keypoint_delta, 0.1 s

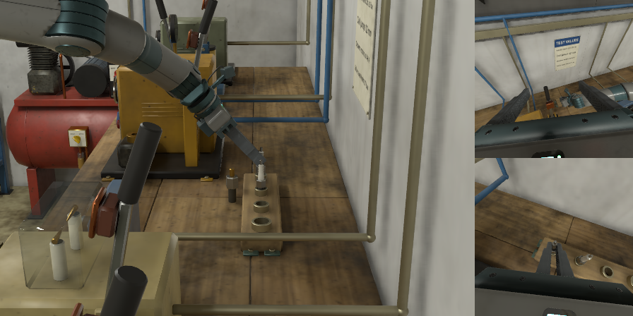R 42 529 1430, 64 76 14, 21 0 -98, 11. L -199 44 1569, 82 50 -27, -27 -8 -96, 128. Camera 612, 0 35 94, 100 1 0

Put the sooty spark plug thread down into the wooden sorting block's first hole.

R500502500491501539508501460 L501500500499501500499500500
